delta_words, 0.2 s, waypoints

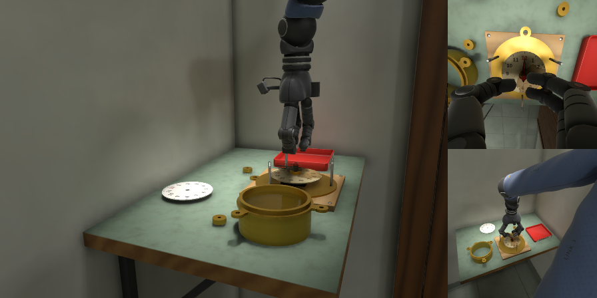R 154 186 733, 0 100 0, 44 0 90, 17, tips 0 -23 159, 15 16 160, -15 17 160. Base. Camera 279, -1 23 97, 100 3 0

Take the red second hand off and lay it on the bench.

R down 8 tipaway 0 close 4t500503500i500500500m500500500 B500500500
